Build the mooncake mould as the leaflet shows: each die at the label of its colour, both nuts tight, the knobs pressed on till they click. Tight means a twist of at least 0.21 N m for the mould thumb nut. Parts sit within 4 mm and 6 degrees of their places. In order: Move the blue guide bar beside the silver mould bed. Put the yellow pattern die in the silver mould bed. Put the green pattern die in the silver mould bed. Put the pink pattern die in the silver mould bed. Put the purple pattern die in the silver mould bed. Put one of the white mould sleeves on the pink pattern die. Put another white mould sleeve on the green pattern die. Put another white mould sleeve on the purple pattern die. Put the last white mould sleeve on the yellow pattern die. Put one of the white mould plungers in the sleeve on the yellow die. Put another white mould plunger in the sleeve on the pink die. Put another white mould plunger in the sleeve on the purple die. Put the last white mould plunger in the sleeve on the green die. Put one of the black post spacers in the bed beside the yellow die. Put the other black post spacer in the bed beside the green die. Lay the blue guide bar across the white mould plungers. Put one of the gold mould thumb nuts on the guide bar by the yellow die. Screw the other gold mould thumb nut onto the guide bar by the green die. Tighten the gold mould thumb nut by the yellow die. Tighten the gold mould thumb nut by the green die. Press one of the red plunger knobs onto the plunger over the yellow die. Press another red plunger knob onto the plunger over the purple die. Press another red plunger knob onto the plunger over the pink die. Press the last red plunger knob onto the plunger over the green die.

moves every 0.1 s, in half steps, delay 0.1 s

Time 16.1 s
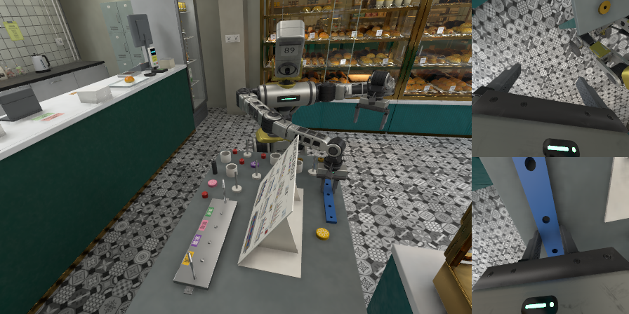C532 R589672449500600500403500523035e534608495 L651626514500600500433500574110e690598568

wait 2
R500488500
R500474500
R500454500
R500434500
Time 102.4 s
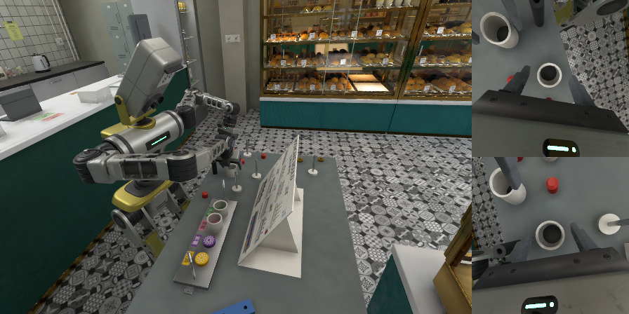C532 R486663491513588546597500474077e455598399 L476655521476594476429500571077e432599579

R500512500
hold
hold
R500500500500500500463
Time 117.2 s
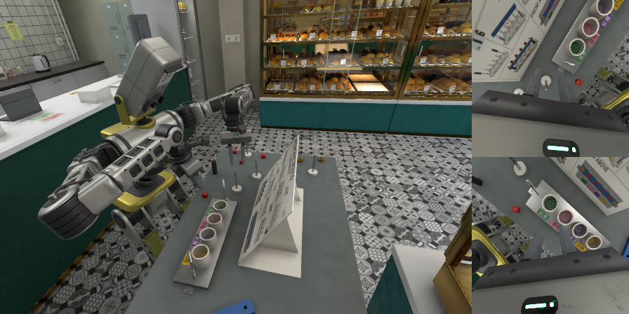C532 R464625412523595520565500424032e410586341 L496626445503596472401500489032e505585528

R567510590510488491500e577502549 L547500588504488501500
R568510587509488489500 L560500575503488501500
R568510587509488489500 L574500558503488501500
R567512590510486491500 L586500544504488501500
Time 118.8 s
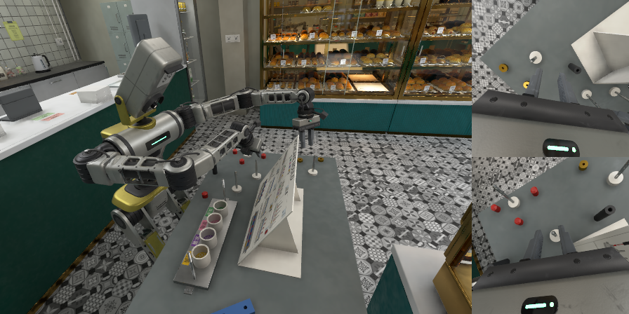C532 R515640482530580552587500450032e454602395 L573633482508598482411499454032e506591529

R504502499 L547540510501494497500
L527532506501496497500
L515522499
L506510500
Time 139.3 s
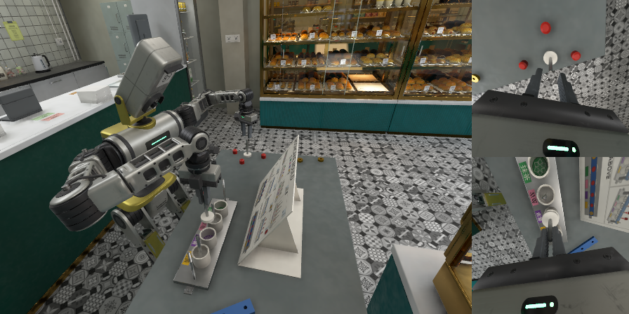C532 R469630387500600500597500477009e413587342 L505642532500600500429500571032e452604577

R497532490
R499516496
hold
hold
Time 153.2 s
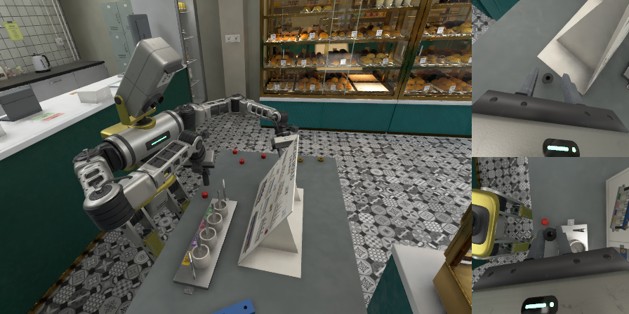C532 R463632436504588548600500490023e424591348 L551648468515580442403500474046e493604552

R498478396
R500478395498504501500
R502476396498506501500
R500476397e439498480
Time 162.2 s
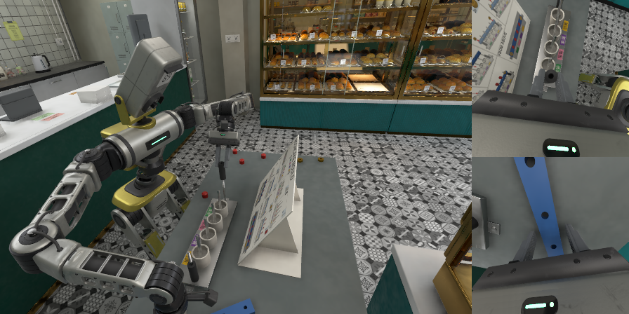C532 R460671319500600500534500406058e390605334 L480624433486580441403500523022e505597533

L500512500
R498502501500502500463 L500510500
L500506500
R500500500 L500502500
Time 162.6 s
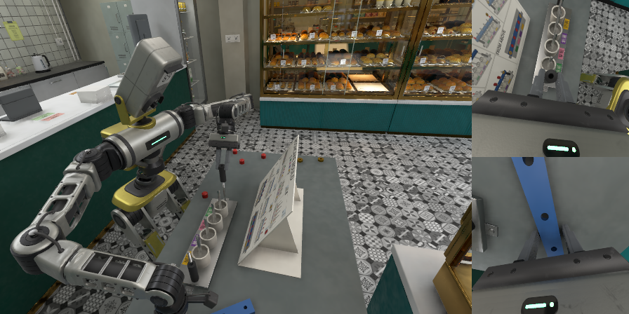C532 R460672319500600500533500406035e390605334 L480626433486580441403500523022e505598534

hold
L500500500
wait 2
L500510500
L500520500
L500534500
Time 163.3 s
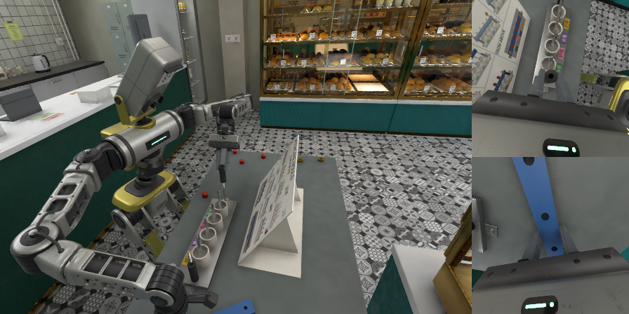C532 R460672319500600500533500406035e390605334 L480627433486580441403500523022e505598534

L500546500
L500550500
L500552500
L500552500
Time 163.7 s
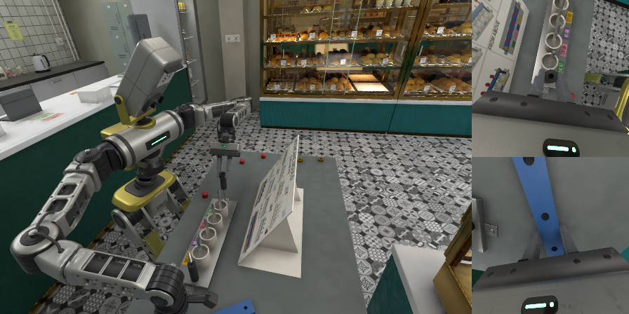C532 R460672319500600500533500406035e390605334 L480637433486580441403500523022e504602535

L501552502
L501550502
L500548500
L500538500e499510503
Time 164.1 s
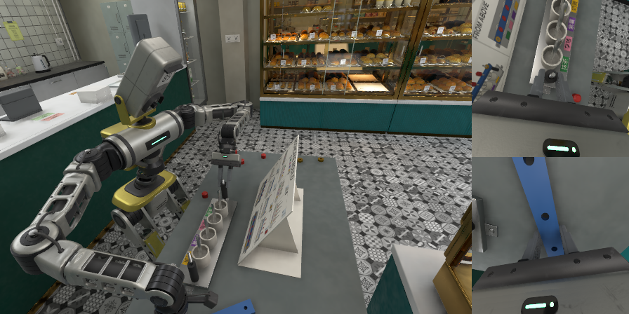C532 R460672319500600500533500406035e390605334 L480650433486580441403500523022e503609536

L498528501
L500516500
L500508500
L500504500
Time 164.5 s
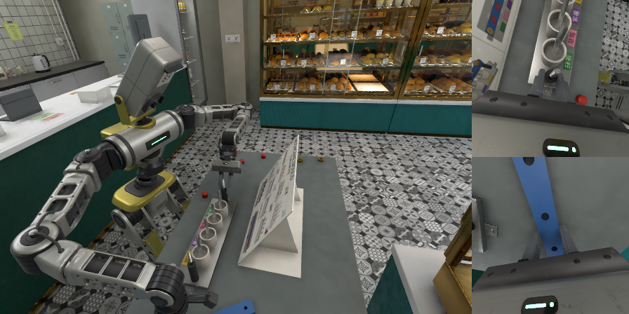C532 R460672319500600500533500406035e390605334 L480655433486580441403500523022e503610536

hold
hold
L500500500
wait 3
R501488502500498500500 L500500500500500500514
R500474506 L500498500500500500529
R502454514500494500500 L500490500
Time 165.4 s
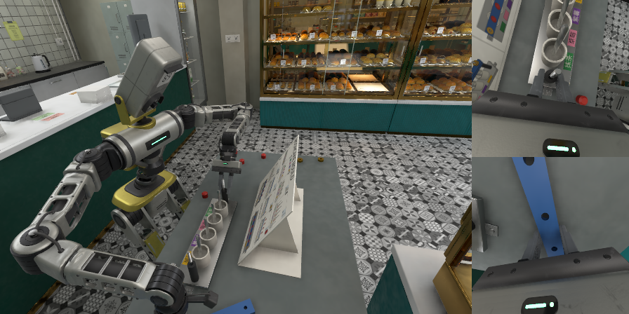C532 R460670319500600500534500406035e390604334 L480655433486580441403500523050e503610536

R504438524502490499500 L501478502
R507422540502486499500 L501456502
R507416553500482500500 L501436502
R508414558500478500500 L505420503
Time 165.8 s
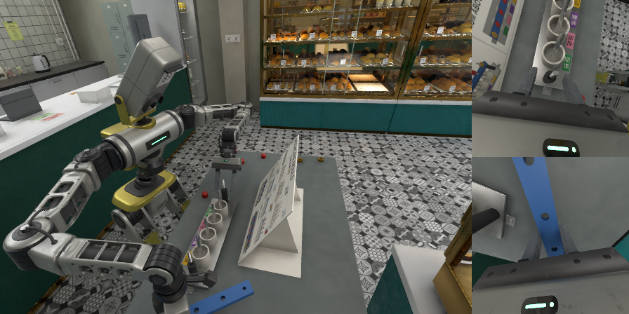C532 R461656326500600500542500409035e389599334 L480648433486580441403500522051e503606536

R510416562500474500500 L513412506500496500500
R510424570500472500500 L529420518500488500500
R510436577501472502500 L547436529502482499500
R512452582501470502500 L568454541502476499500
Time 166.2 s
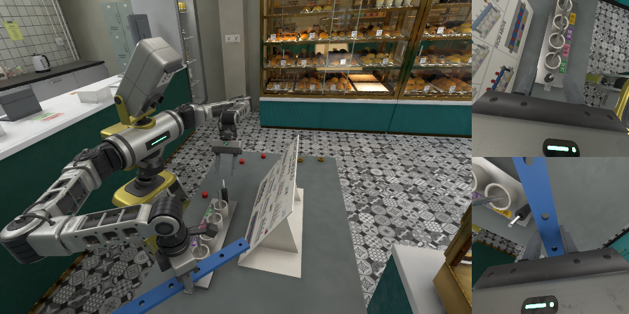C532 R463640338500600500557500418035e391595334 L484632435489580441402500518051e503600537

R514468588500466500500e528478508 L584468551503470501500
R513482592502466499500 L592478556503466501500
R511490593502466499500 L594484558504466499500e469492542
R513496592500464500500 L597484559504466499500e473492534
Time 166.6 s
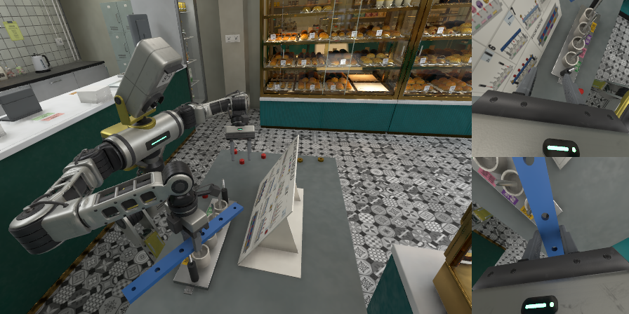C532 R465632358500600500576500435035e398590336 L501623446502581441400499496051e497598547

R514498594500464500500 L595484560504466501500e479498526
R514500594502464499500 L596488561504464501500e483500520
R513500591502466499500 L595490560504464501500e488500514
R509504579500470500500 L593498560504466501500e489498512
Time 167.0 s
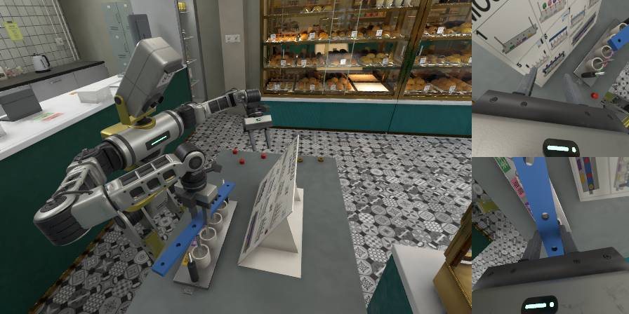C532 R469632379500600500591500458035e409589340 L522620459516583446405500470051e492597553

R508506563500476500500 L593508560504466501500
R507508542500484500500 L591520559502466499500
R504508524500492500500 L588534558503466501500
L586542556503466501500
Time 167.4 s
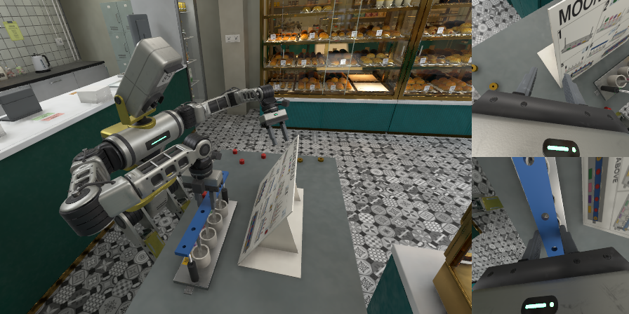C532 R471634393500600499597500476035e419589345 L546623474530584455417499444051e490598555

L585548554503468501500
L583550555503470501500
L583552555503470501500
L583552555503468501500
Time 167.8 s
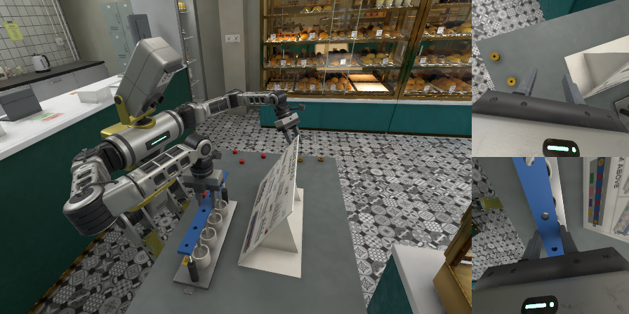C532 R471634394500600500597500477035e419589345 L565633486538586465433499426051e492600553

L583552555503468501500
L581552554503468501500
L581552554503468501500
L580554552502470499500e530508457
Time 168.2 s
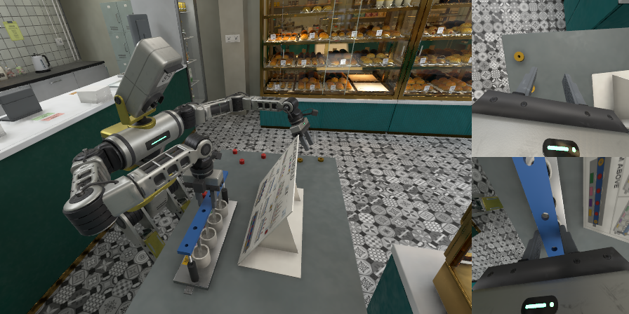C532 R471634394500600500597500477035e419589345 L581644497543587475451499413051e496602549

L572558548502472499500
L559556538500478500500
L542554526501484502500
L526542515500490500500
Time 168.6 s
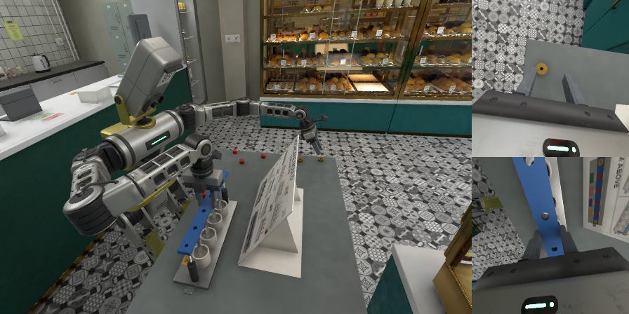C532 R471634394500600499597500477035e419589345 L596656508546588485470500405051e502605538

L512528505
L504514501
hold
hold
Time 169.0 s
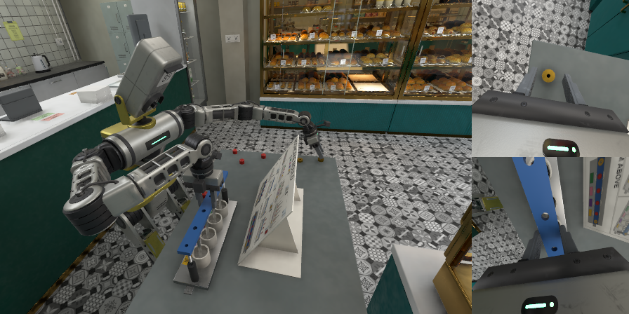C532 R471634394500600500597500477035e419589345 L600663510546588487474500403051e504608533

hold
hold
R501500502
R501504502
R500508500
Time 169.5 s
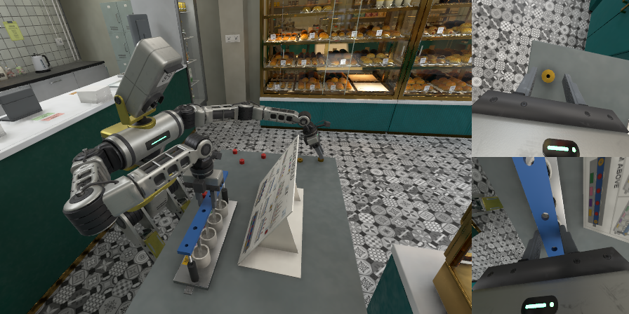C532 R471634394500600500597500477035e419589345 L600663510546588487474500404051e504608533

R500510500
R500508500
R500504500
hold
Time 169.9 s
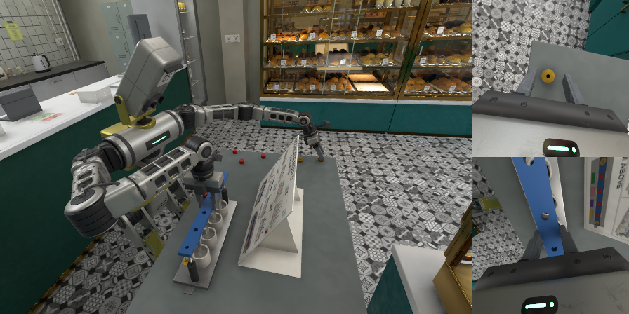C532 R471636394500600500597500477035e419590345 L600663510546588487474500404051e504608533

R500500500
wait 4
R502500499
R502504499
R500508500
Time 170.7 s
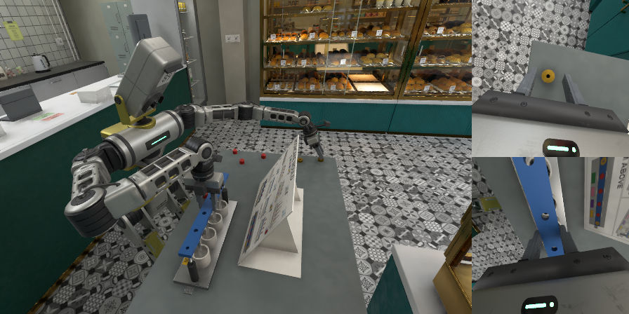C532 R471637394500600500597500477035e419590345 L600663510546588487474500404051e504608533

R498512501
R500514500
R500516500
R500518500
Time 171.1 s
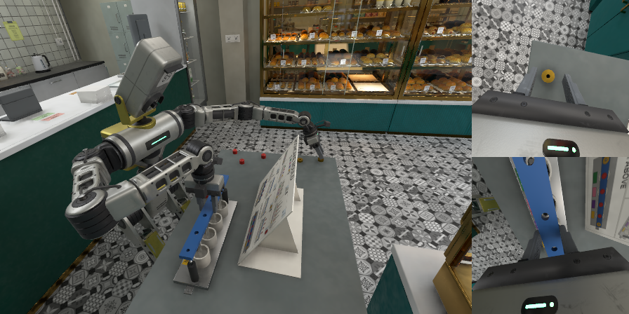C532 R471640394500600500597500477035e419592344 L600663510546588487474500404051e504608533

R500514500
R500510500
hold
hold
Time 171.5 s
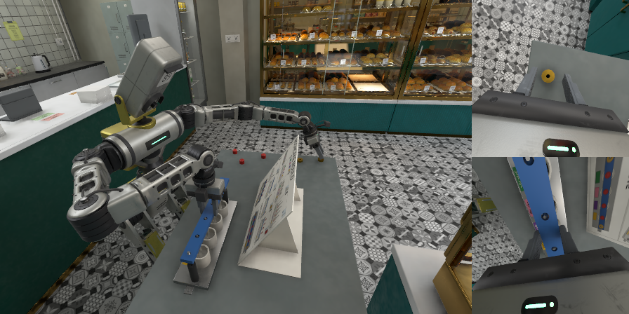C532 R471643394500600500597500477035e419593344 L600663510546588487474500404051e504608533

hold
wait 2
R500504500
R500508500
R500512500
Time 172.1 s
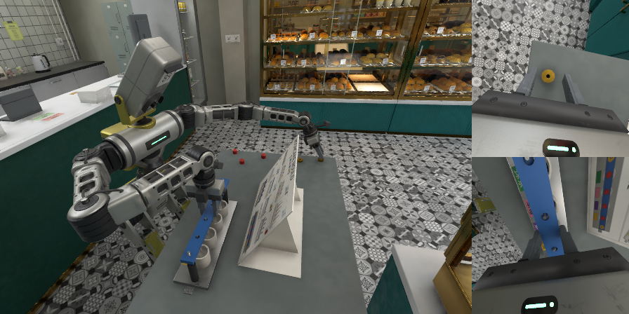C532 R471644394500600500597500477035e419594344 L600663510546588487474500404051e504608533

R500514500
R500514500
R500512500
R500508500
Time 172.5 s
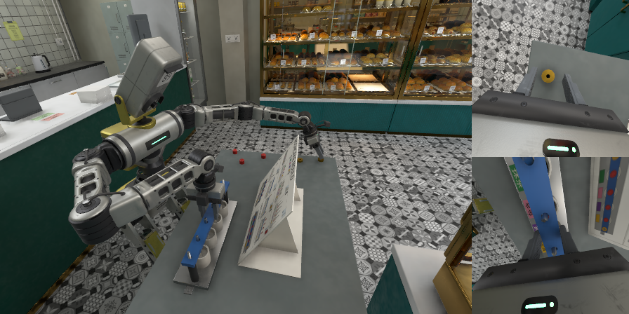C532 R471647394500600500597500477035e419595344 L600663510546588487474500404051e504608533

R500506500
R501502497
R503500495
hold
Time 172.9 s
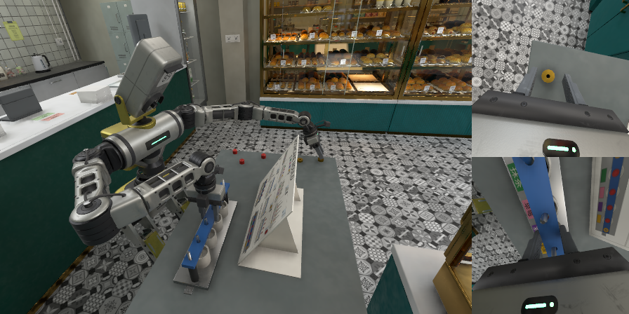C532 R471648394500600500597500477035e419596344 L600663510546588487474500404051e504608533

hold
R502500499
R499500503
R497500505
R497498505
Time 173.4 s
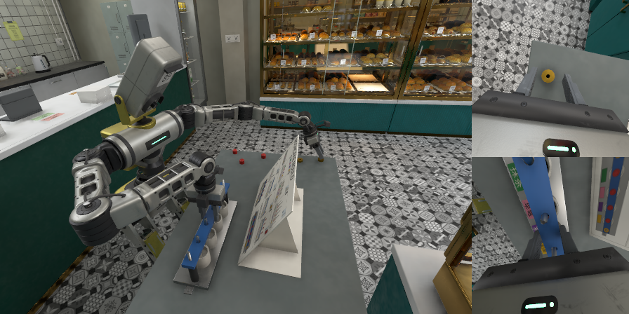C532 R471648394500600500597500477035e419596344 L600663510546588487474500404051e504608533

R497498505
hold
R501498502
R502500499 L500500500500498500500
hold
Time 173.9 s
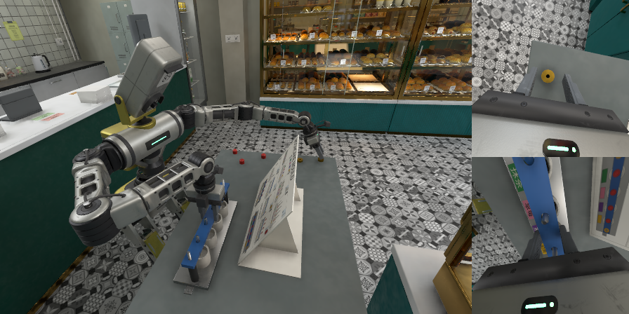C532 R471648394500600499597500477035e419596344 L600663510547588487474500403051e504608533

R500504500
R500506500
R500508500
R500506500
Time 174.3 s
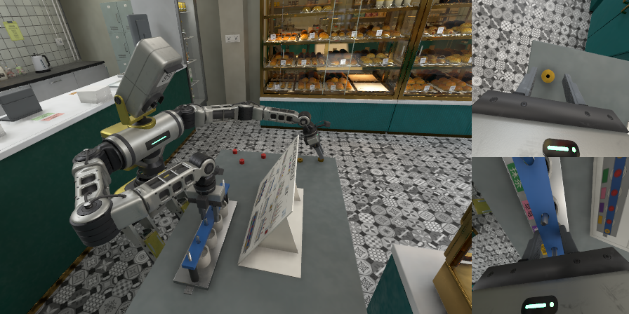C532 R471649394500600500597500477035e419597344 L600663510547588488475500403051e504608533

R500504500
R500502500
hold
hold
R500502500500500500514
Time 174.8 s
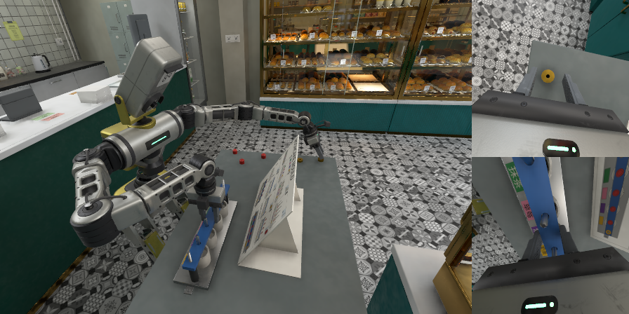C532 R471651394500600500597500477035e419597344 L600663510547588487475500403051e504608533

hold
hold
hold
R500494500
R500482500
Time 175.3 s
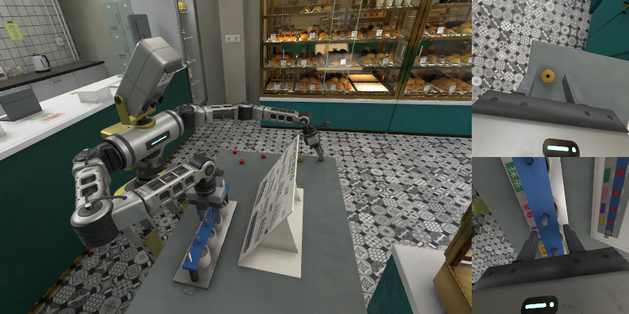C532 R471651394500600500597500477049e419597344 L600663510547588487475500403051e504608533

R497464497500502500500
R491448490500506500500
R479438481500512500500
R465434469500518500500
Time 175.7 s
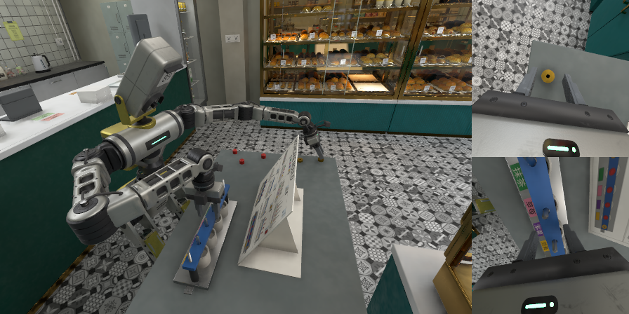C532 R469642392500600500596500473049e416592343 L600663510547588487475500403051e504608533

R450444457501524502500
R439460448501530502500e426480472
R433474442500534500500
R430482439500536500500
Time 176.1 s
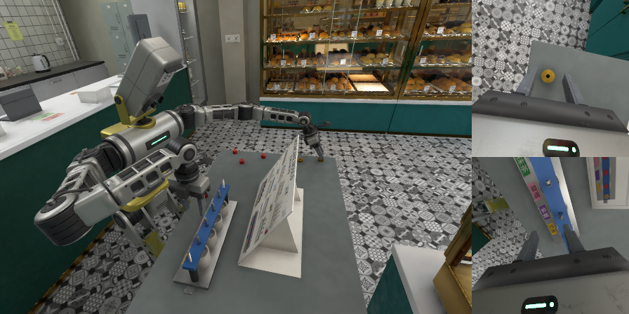C532 R460631384500600500591500458049e405589338 L600663510547588487475500403051e504608533

R430484439501536502500
R430484439501536502500
R429484437500536500500
R429486437498536501500
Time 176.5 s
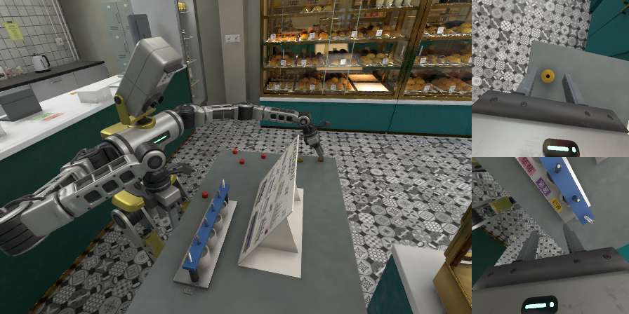C532 R444627371500600500575500434049e384590334 L600663510547588487475500403051e504608533

R430488439499536503500
R430492439501536502500
R433498442500534500500
R442504450500530500500
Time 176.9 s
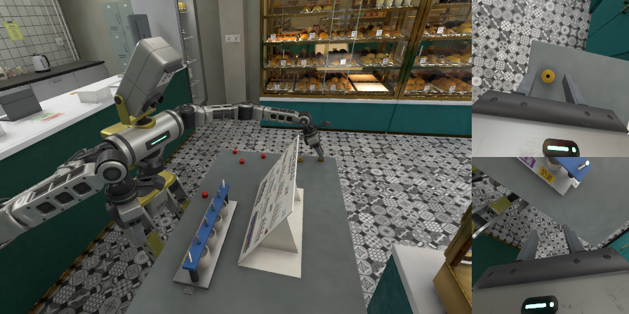C532 R428625357500600500554500416049e363594336 L600663510547588487475500403051e504608533

R456508462501522502500
R472508473499514503500
R484506484498508501500
hold
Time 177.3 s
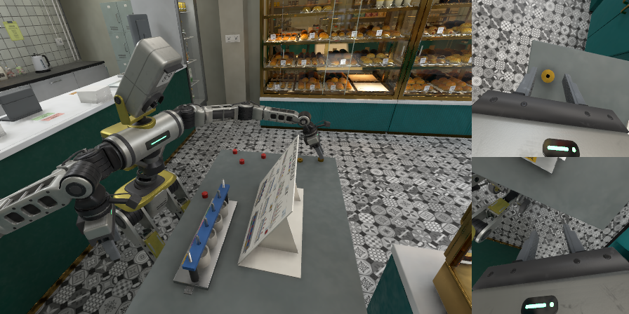C532 R418626348500600500538500408049e351597340 L600663510547588487475500403051e504608533

hold
hold
hold
hold
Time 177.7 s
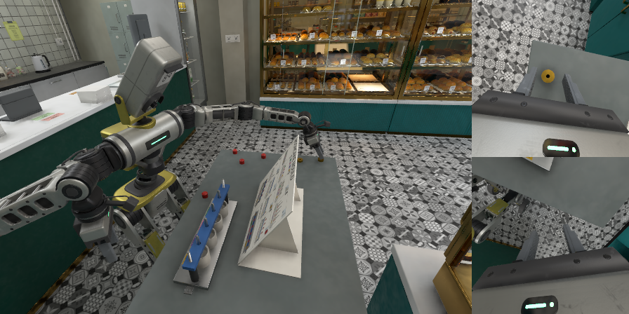C532 R417626347500600500537500407049e350597340 L600663510547588487475500403051e504608533

L501508502
L501516502
L503526501
L503532501
